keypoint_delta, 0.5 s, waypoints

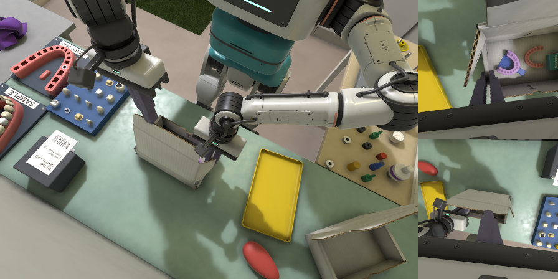R -89 461 256, 14 98 -12, -85 18 49, 0. L 65 674 223, -7 99 -12, -87 0 50, 8. Camera 1541, 8 91 40, 100 -9 0

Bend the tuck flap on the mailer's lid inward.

R505570505501501506501501506 L501509500508500497493500506
